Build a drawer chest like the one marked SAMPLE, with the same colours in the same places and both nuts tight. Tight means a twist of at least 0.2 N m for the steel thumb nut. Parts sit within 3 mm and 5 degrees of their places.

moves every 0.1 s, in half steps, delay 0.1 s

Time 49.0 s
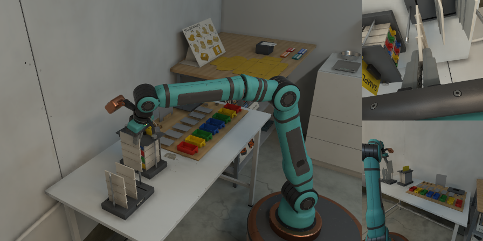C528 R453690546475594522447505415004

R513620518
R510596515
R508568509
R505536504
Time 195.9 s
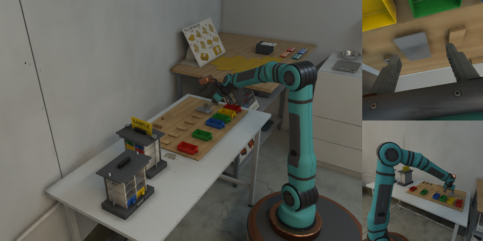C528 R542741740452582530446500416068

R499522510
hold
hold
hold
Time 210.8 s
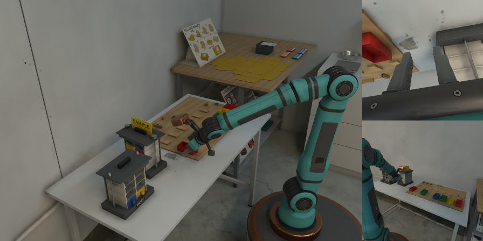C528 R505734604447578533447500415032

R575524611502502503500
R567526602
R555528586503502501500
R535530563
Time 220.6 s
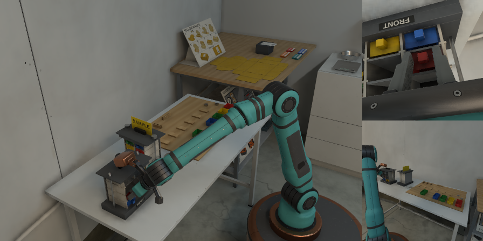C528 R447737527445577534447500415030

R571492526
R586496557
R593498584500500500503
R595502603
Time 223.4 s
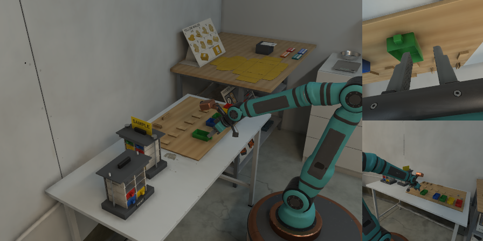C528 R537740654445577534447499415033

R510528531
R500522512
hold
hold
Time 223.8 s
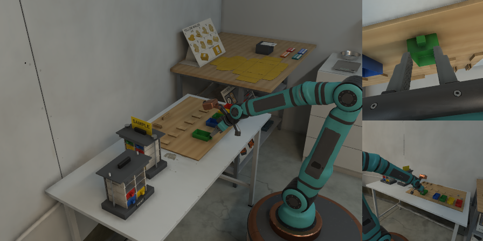C528 R539745660446577534447500415033

hold
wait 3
R501498497
hold
hold
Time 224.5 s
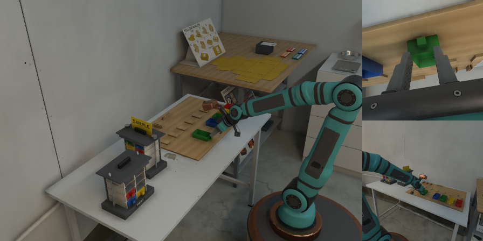C528 R539745660446577534447500415033

hold
R497512502
R493526504500502500500
R490538506
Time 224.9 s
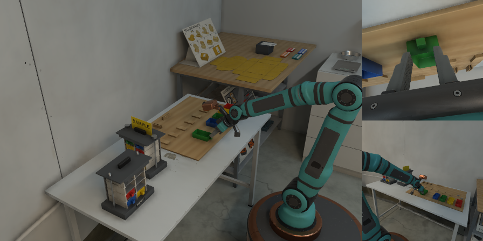C528 R538747660446577534446500416033

R490538506
R493526504501500502500
hold
R502502499
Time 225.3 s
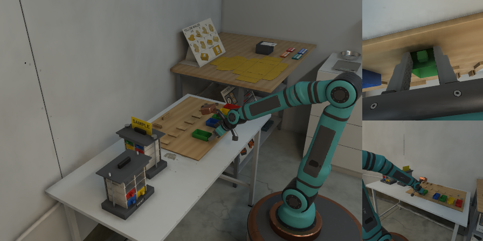C528 R537752661446576535446500416033

hold
hold
R500498500500500500467
hold
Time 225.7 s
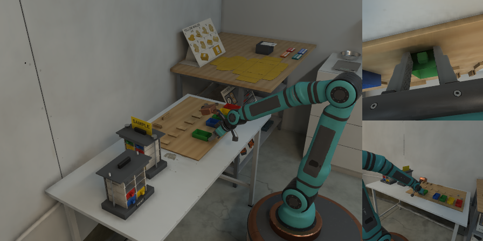C528 R537752661446576535446500416020

hold
R502498499
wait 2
R501486497
R499474491
R491464468
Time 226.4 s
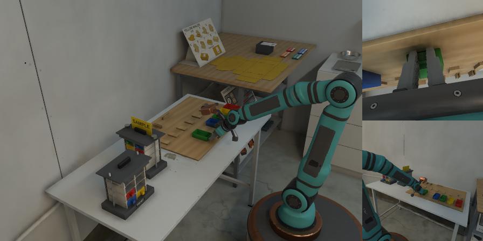C528 R537751661446576535446500416013

R482464438
R469464408
R461468385
R456472374
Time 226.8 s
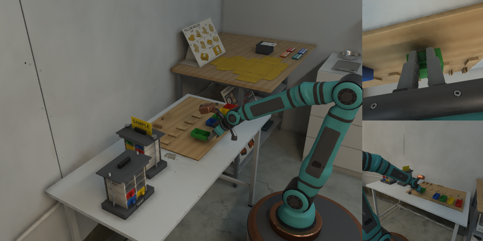C528 R533746650446576535446501416013

R454474367499500503500
R453476366501498504500
R453478366502498506500
R450480365502498506500
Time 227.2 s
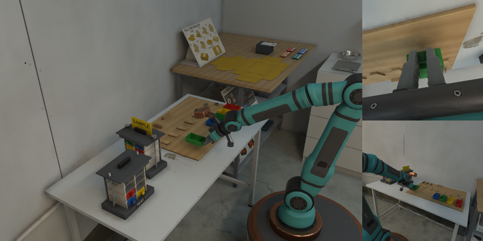C528 R525741628445575536446501416013

R449482366502498506500
R446490368502498506500
R444498369502498506500
R443504370502500506500
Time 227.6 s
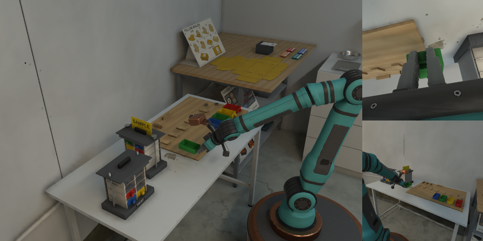C528 R516739605443573538446501416013

R444506369502500506500
R444506369502498506500
R446508368502498506500
R446506368502498506500
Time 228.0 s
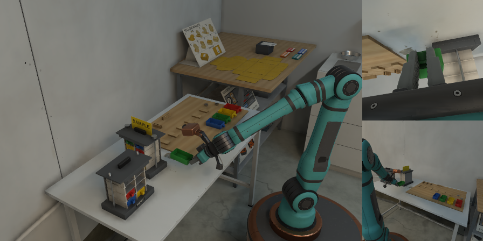C528 R507740583440570539446500416013

R446506368502498506500
R446506368503498505500
R447504368503500505500
R445504369503500505500
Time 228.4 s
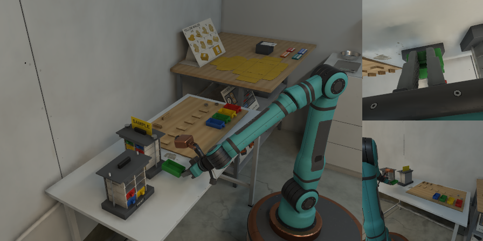C528 R497741561437567540447500416013

R446504371502500506500
R445504374503498508500
R444502379
R447502399503498505500
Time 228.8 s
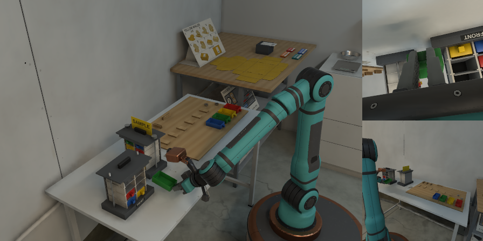C528 R487742538435563541446500416013

R452500424
R459498465
R465496494499500503500
R478496507
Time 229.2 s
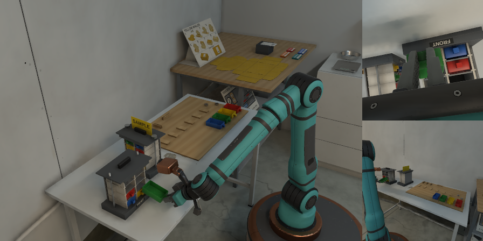C528 R479742526434562542447500415013

R490496506
hold
hold
hold
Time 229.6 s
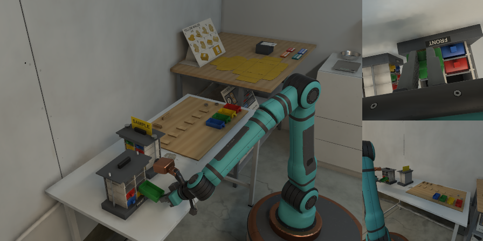C528 R477742527433561542447500415013

hold
hold
R502496503
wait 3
R497498507
R492500510503498501500
R492502510
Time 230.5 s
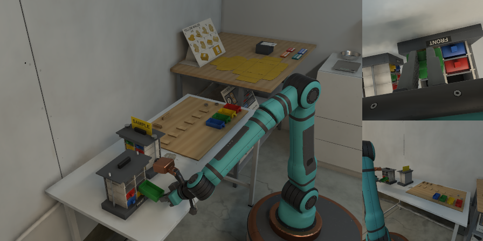C528 R476742528433561542447500415013

R494502506
R494496506497500495500
R493488507494500490500
R493486507494500490500
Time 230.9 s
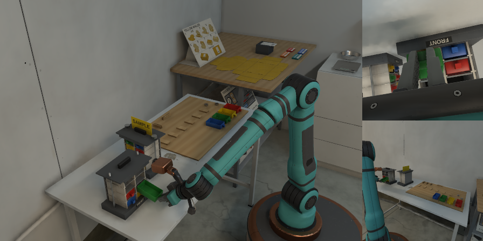C528 R475742529434563541447501415013

hold
hold
hold
R496488505494500490500
R491480508489500483500
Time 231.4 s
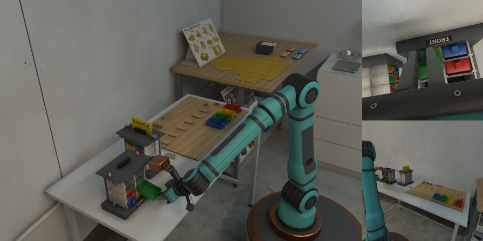C528 R474741530436565540447501415013

R481474514485500479500
R472476520486500481500
R457482529
R446488538
